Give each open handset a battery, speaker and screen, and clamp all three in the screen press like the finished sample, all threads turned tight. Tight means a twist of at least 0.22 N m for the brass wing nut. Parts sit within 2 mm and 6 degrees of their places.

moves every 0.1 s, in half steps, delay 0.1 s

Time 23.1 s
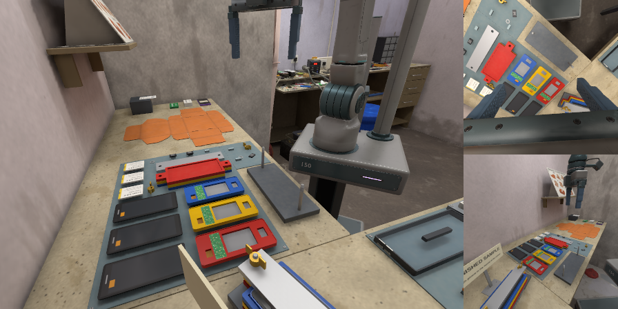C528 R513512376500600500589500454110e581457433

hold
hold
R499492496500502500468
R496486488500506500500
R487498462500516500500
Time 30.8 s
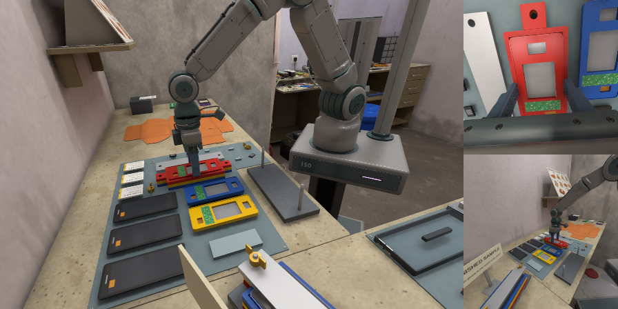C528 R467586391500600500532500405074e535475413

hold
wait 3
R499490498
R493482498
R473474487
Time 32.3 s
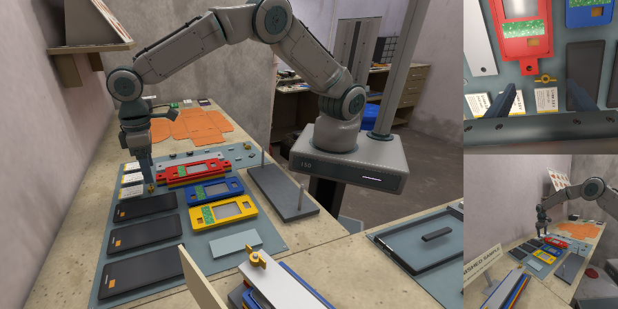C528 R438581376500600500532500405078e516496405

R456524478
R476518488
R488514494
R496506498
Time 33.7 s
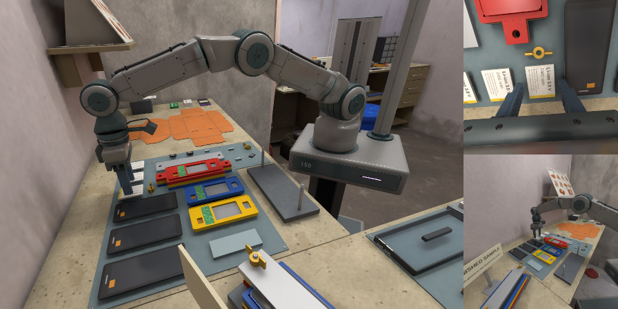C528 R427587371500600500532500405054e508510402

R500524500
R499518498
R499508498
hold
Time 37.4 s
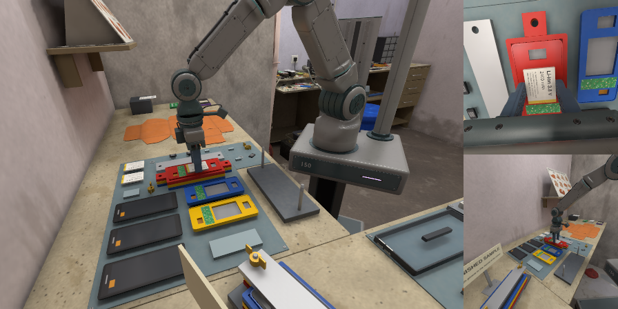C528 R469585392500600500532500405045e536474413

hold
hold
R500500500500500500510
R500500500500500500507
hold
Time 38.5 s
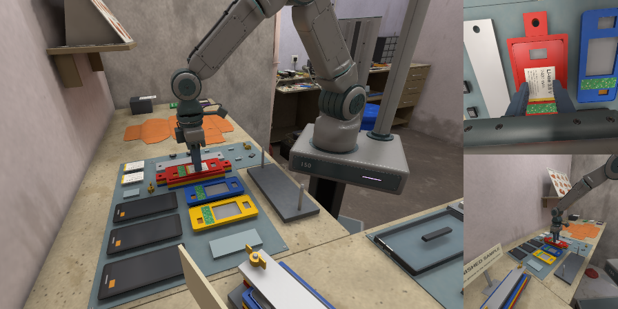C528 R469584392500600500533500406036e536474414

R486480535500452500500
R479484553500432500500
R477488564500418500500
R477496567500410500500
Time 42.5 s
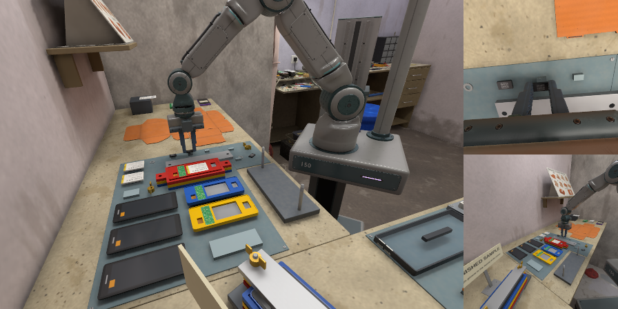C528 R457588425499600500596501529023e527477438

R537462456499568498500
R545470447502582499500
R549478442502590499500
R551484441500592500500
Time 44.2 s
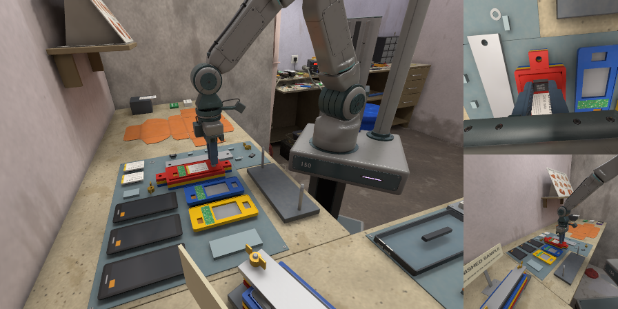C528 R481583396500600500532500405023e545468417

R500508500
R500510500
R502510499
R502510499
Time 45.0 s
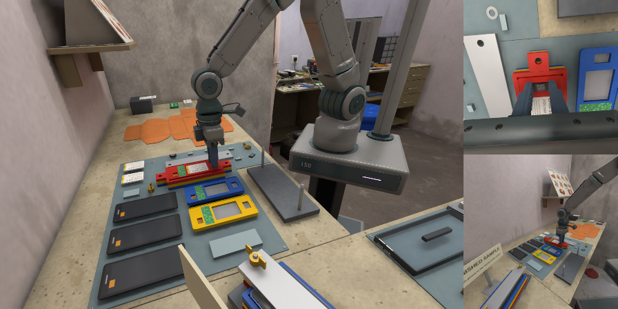C528 R481586396500600500533500405023e543469418

R500500500500500500510
R500500500500500500507
hold
hold
hold
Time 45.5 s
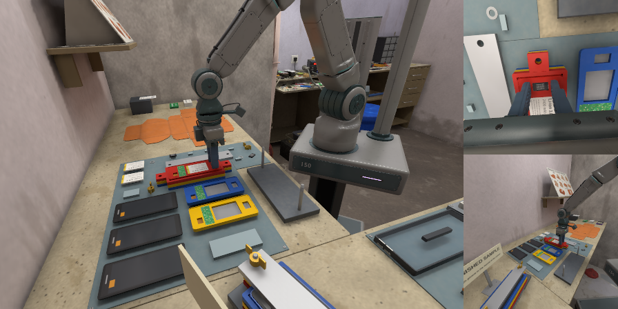C528 R481586396500600500533500405030e544469418

hold
R499490498
R491480492
R471472471
R449474448
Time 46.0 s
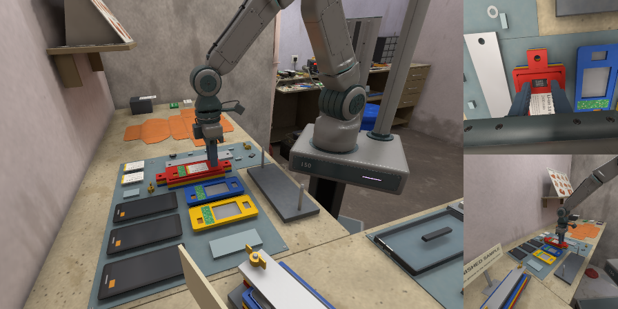C528 R480583395500600500533500405030e544469418

R426482423
R411490406
R401500396
R401506399
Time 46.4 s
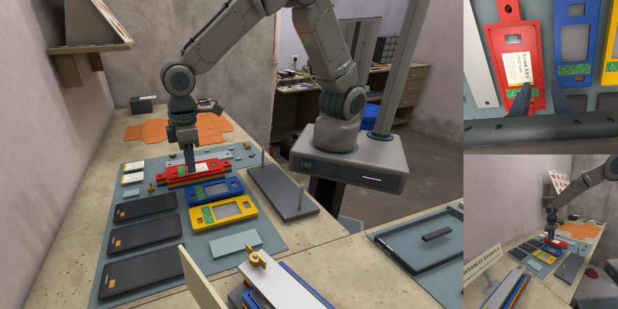C528 R464580379500600500533500405030e536475411

R411514409
R423520422
R441524439
R458526456
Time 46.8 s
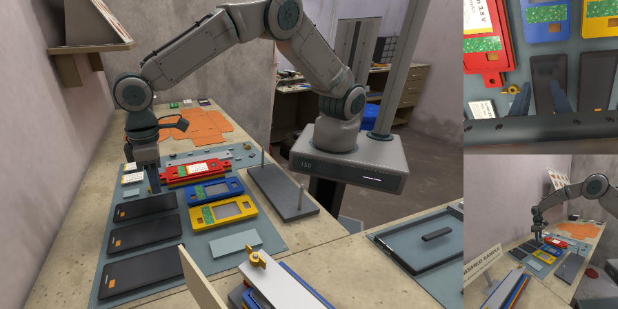C528 R447583361500600500533500405030e522492400

R477522475
R490518490
hold
R498502501
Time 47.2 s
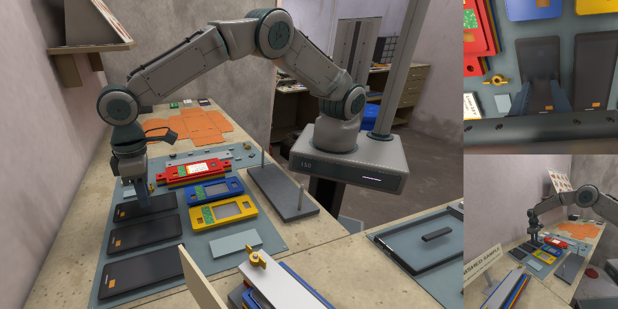C528 R443587357500600500533500405030e517501396

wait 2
R500500500
R500500500500500500540
R500500500500500500540
R500500500500500500530
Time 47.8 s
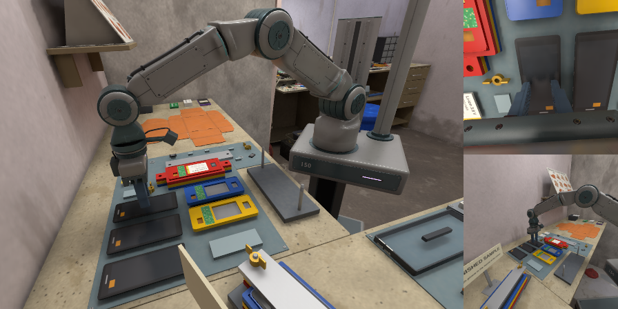C528 R443587357500600499533500405044e517501396

hold
R500506500
R500516500
R502522499
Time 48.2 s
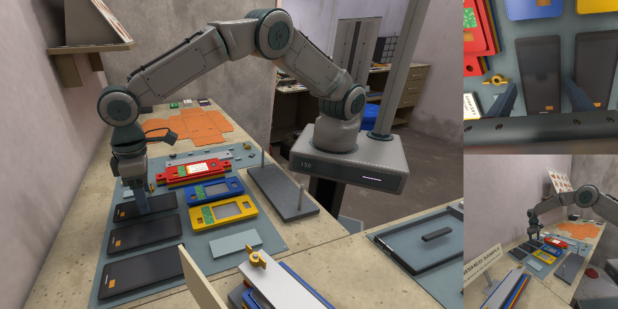C528 R443587357500600499533500405074e517501396

R502518499
R502510499
hold
R500502500
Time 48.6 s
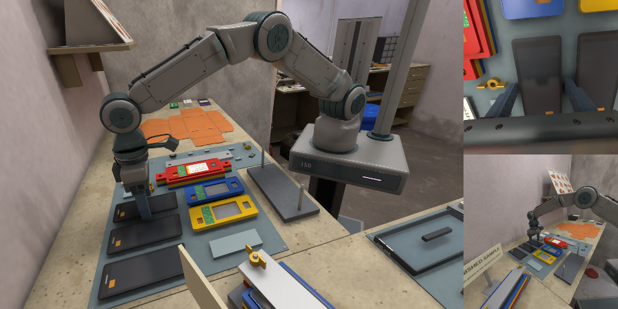C528 R443591357500600499533500405074e516502396

hold
hold
R500500500500502500486
hold
hold
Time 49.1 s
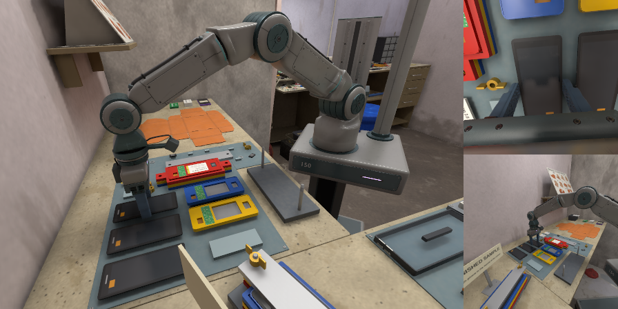C528 R443591357500600499532500405065e516502396

hold
R500500500500500500493
R500500500500500500504
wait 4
R501490502
R502478503
R510460517
R522448533
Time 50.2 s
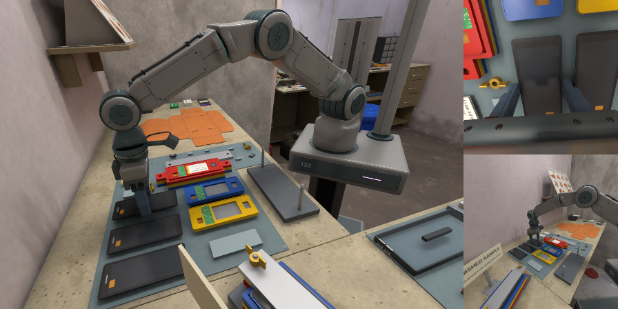C528 R443589357500600499532500405066e517501396

R541446559
R556456580
R567474595
R567486597
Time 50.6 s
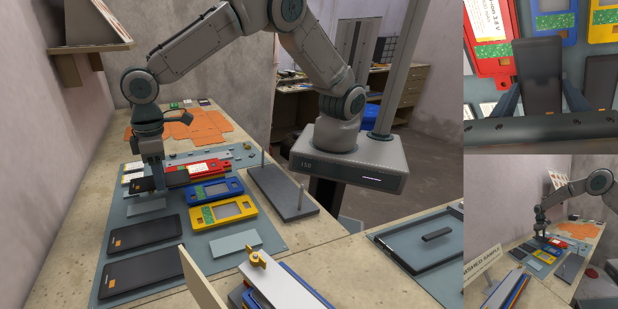C528 R452579370499600499532499405066e524488403

R562500588
R554508577
R541516559
R530518540
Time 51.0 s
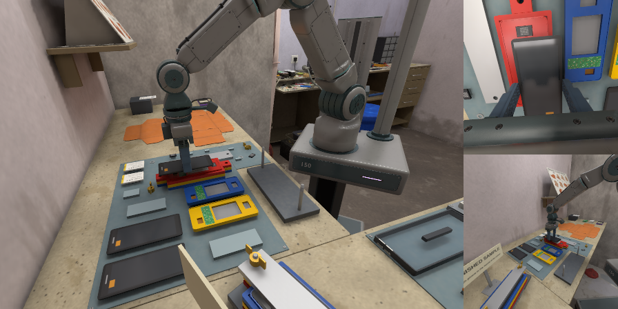C528 R464580387499600499532500405066e534476412

R517518523
R508514511
R501508504
R500504500
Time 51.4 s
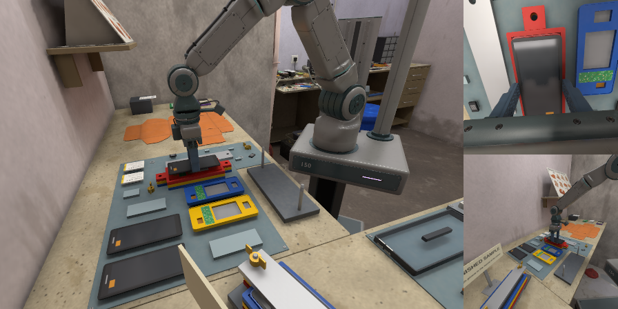C528 R467583391500600500532500405066e536474414

hold
hold
hold
R500492500
R500480500
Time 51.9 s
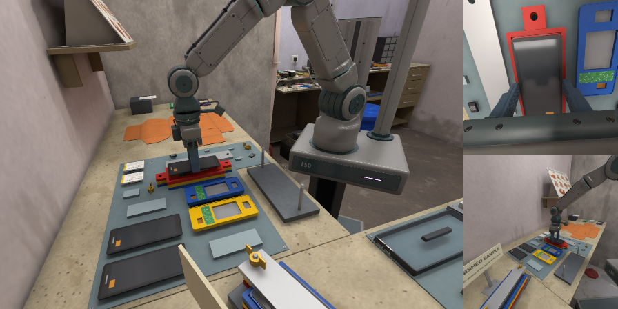C528 R467583391500600500532500405066e536474414

R497460500
R494444499
R486432495
R481430494
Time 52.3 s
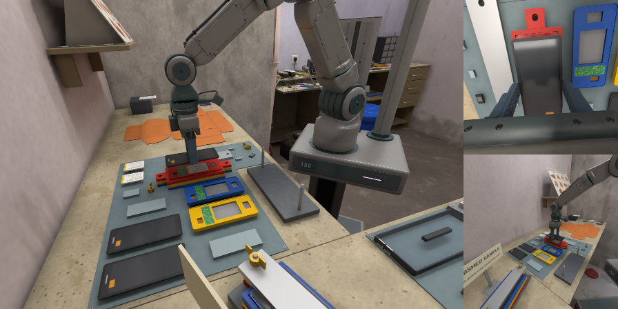C528 R466574391500600500532500405066e538472415

R477442492
R478460494
R484482495
R489496495
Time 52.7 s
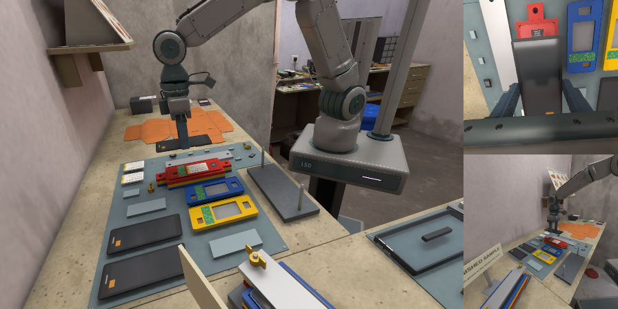C528 R462564390500600500532500405066e539471416

hold
hold
hold
R503494500
R507492502
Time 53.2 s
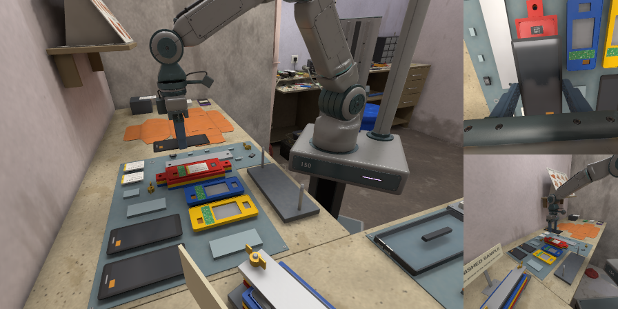C528 R461564389500600500532500405066e539472416

R518512507
R524542509
R526564508
R522570506
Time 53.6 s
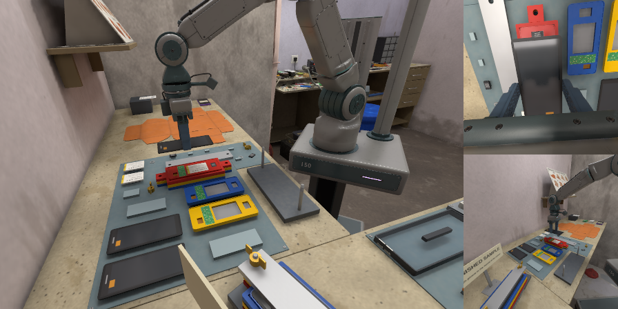C528 R464567390500600500532500405066e540471416

R514562505
R507548502
R501532502
R500518500
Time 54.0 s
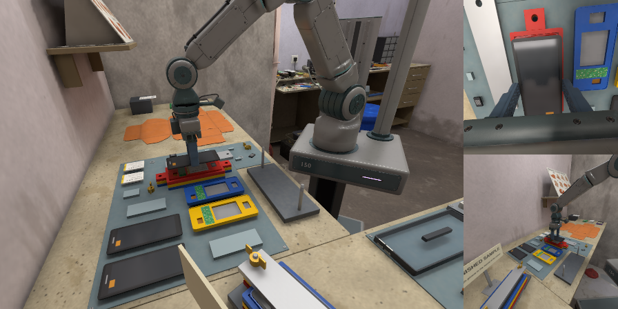C528 R467579391500600500532500405066e538473415

R500508500
hold
hold
hold
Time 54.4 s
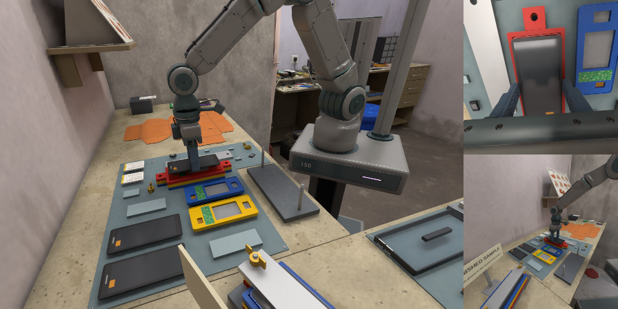C528 R467582391500600500532500405066e537474414

R502502503
R503504508500498500500
R504506509
R504506509
R504508505
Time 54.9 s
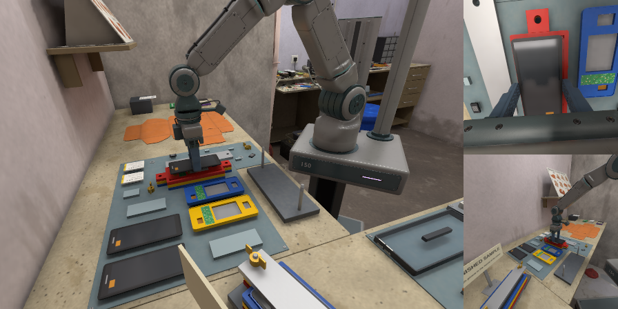C528 R468583393500600500533500405066e537474415

R501510502
R500510500
R500508500
hold
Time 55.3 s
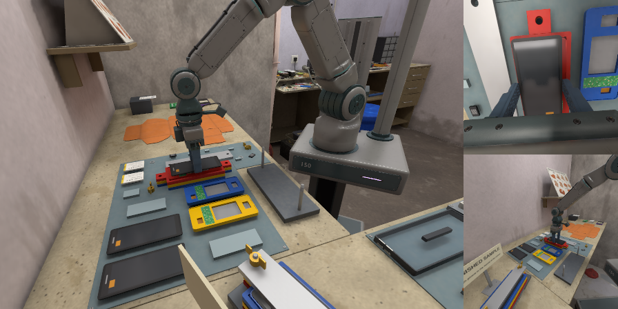C528 R468585393500600500533500405066e536474415

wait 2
R500496500
R500494500
R500496500
R498502501
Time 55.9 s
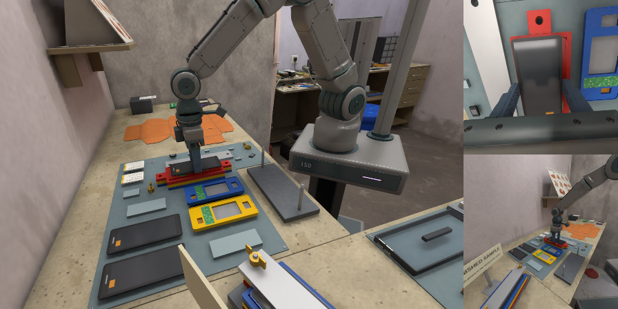C528 R468585393500600500533500405066e536474415

R498508501
R501508502
hold
hold
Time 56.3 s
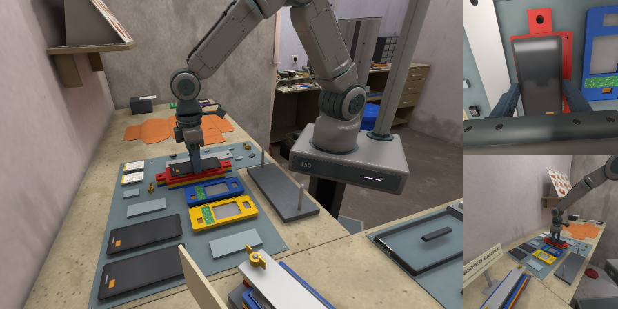C528 R468585393500600499533500405066e536474415

R500504500
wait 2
R500500500
R500498500
R499498498
R497498500
R497502500500500497500
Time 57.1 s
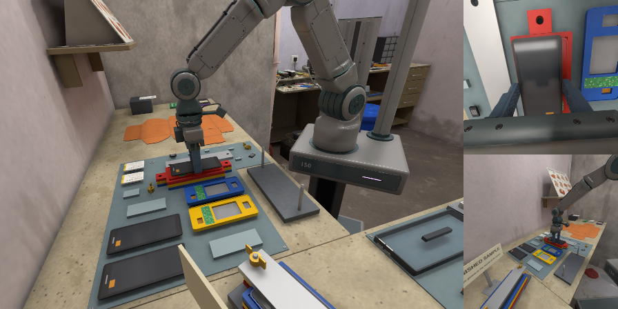C528 R468585393500600500533500405066e536474415

R497504500
R499504498
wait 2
R500500500
R500498500
R501496502
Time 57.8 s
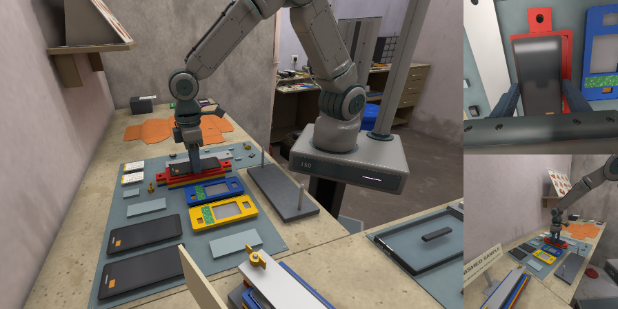C528 R468585393501600500533500405066e535475415

R501498502
R501502502
R500506500500500497500
hold
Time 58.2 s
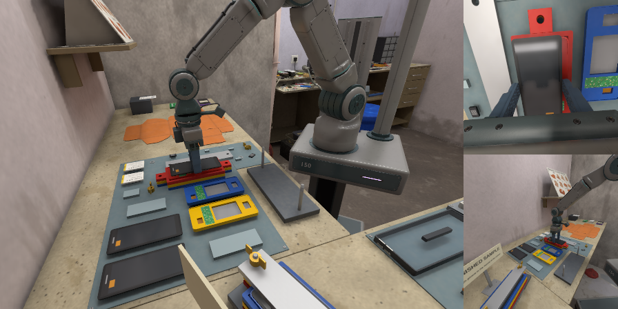C528 R468585393501600500533499405066e535475415

hold
R500500500
R500496500
hold
R500498500
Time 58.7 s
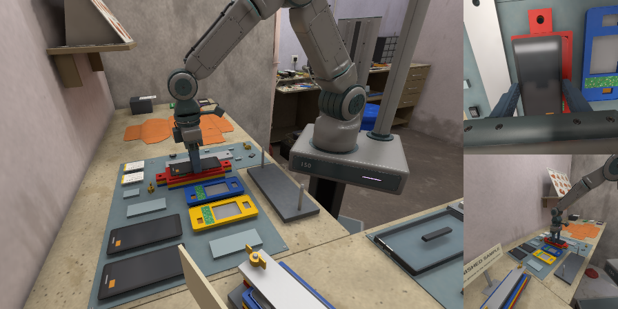C528 R468585393502600500533499405066e535475415

R500504500
R500506500
hold
hold
R499496498
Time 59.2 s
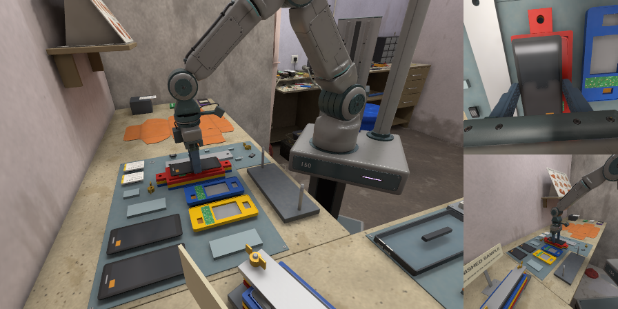C528 R468585393502600500533499405066e535475415

R499492496502500499500
R498490491
R498492487500500497500
R497496490
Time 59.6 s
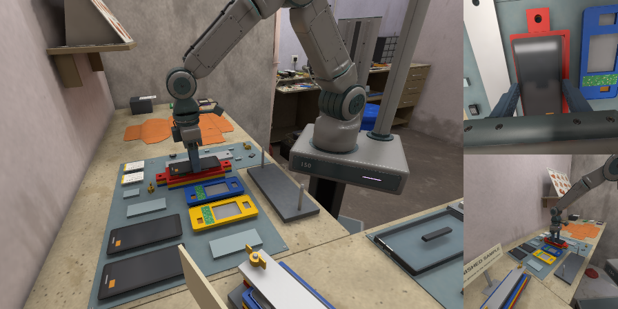C528 R467584392503600501533500405066e535475414

hold
hold
hold
R500504500500500503500
R500506500498500507500
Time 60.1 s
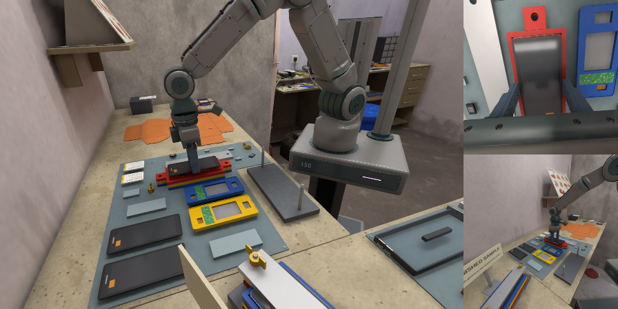C528 R467584391504600500533499405066e534475414

R500508500
R500506500500500503500
hold
hold
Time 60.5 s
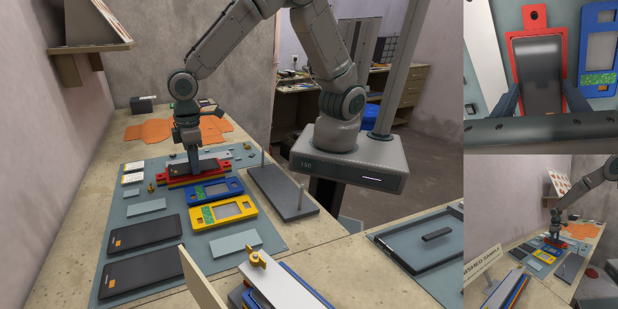C528 R467585391500600499533499405066e535475414

hold
R500496500
R500494500
hold
